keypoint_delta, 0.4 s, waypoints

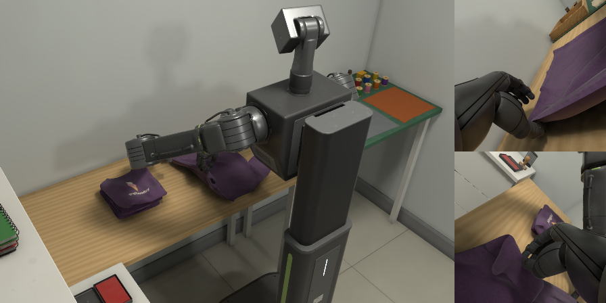R -35 1086 1370, -6 100 -3, -83 -7 -55, 0, tips 14 38 102, 19 49 105, 4 48 104, -10 44 102, -24 45 92. L -191 1158 1556, 13 91 38, -29 40 -87, 41, tips 13 -13 104, 18 -66 106, 3 -66 106, -11 -66 102, -23 -68 92. Base. Camera 1181, 2 59 81, 100 -3 0

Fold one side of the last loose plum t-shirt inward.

R500500500t501513494i499488495m500497498r500500500l500500500 L497501497505495509501500495t500492499i500504499m500503499r500506500l500507500 B500500500
